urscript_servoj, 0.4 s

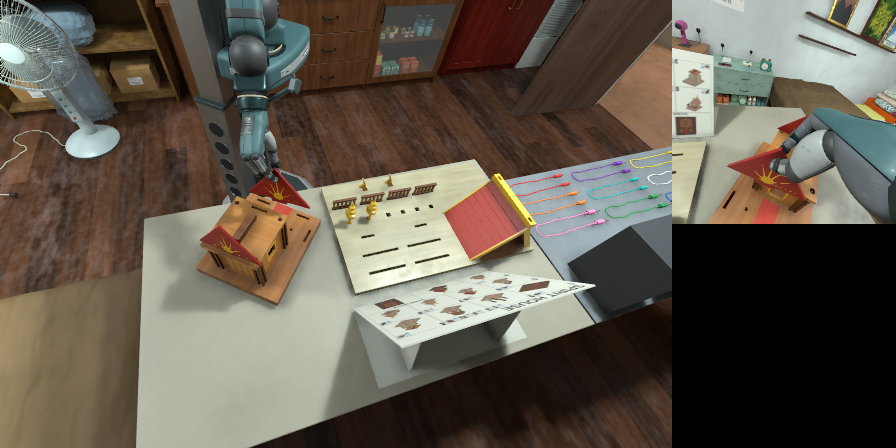R joints 62 15 126 -5 35, 333 -446 1071, 40 -1 -92, 1 -100 1, 0, tips 15 37 124, 16 53 125, 7 45 63. Torso joints 706. Base. Camera 591 -836 1588, -14 53 -84, 93 37 8
servoj([1.0825, 0.2621, 2.2036, -0.0849, 0.6132])
rq_move(255)
set_thumb([0.015, 0.037, 0.124])
set_index([0.016, 0.053, 0.125])
set_middle([0.007, 0.045, 0.063])
set_torso([0.706])
set_base([0.000, 0.000, 0.0000])

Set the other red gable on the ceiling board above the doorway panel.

servoj([1.1749, 0.2919, 2.1818, -0.0980, 0.6036])
set_thumb([0.016, 0.044, 0.122])
set_index([0.017, 0.045, 0.123])
set_middle([0.007, 0.045, 0.062])
set_base([0.000, 0.000, -0.0001])
